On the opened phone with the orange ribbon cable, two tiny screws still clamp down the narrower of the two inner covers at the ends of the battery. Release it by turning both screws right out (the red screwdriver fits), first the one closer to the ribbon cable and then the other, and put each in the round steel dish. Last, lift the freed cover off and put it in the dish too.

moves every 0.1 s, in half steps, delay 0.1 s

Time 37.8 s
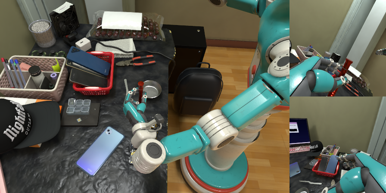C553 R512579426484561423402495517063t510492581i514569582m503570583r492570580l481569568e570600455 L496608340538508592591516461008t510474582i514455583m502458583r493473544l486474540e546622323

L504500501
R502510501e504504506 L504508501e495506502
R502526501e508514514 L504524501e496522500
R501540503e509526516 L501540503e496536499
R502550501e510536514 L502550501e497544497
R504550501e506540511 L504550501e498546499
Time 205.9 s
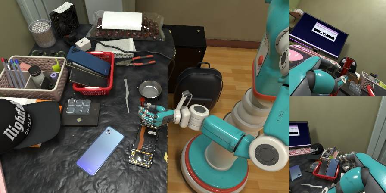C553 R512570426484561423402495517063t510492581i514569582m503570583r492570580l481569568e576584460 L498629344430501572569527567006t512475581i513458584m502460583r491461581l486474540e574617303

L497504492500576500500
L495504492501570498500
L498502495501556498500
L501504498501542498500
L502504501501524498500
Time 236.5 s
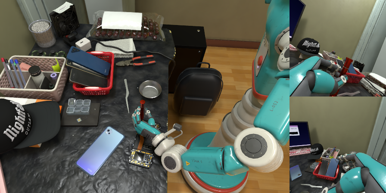C553 R512570426484561423402495517063t510492581i514569582m503570583r492570580l481569568e576584460 L497632343490505599596527508006t513474581i513458584m502460583r492462580l486474540e560607302

hold
hold
L504500501500486500500
L506500502500472500500
L507500503500466500500
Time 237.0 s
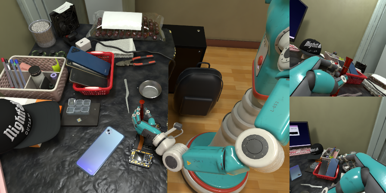C553 R512570426484561423402495517063t510492581i514569582m503570583r492570580l481569568e576584460 L497632343481505598595528517006t513474581i513457584m502460583r492462580l486474540e562607301

L507500503498466499500
L507500503498466499500
L505500504500464500500
L505500504500464500500
L506500502500466500500
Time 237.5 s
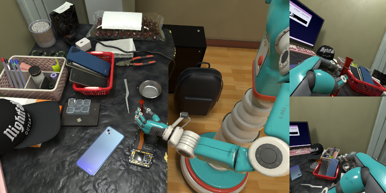C553 R512570426484561423402495517063t510492581i514569582m503570583r492570580l481569568e576584460 L497632344451506587584528546006t513474581i513457584m502460583r492462580l486474540e570612301

L506500502500466500500
L505500504500466500500
L505500504500466500500e522536532
L505500504500466500500
L505500504501466498500
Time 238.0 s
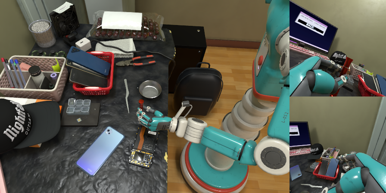C553 R512570426484561423402495517063t510492581i514569582m503570583r492570580l481569568e576584460 L497632344425505566564528571006t513474581i513457584m502460583r492462580l486474540e577622307

L505500504501466498500
L503500503500466500500
L503500503500466500500
L503500503501466498500
L503500503500466500500
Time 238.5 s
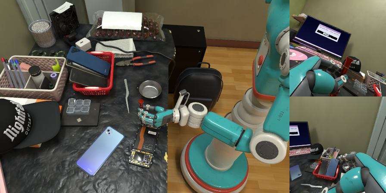C553 R512570426484561423402495517063t510492581i514569582m503570583r492570580l481569568e576584460 L497632345408506540540527588006t513474581i513458584m502460583r492462580l486474540e580629318

L503500503500466500500
L503500503500464500500
L501500503500464500500
L502500501500466500500
L502500501500466500500
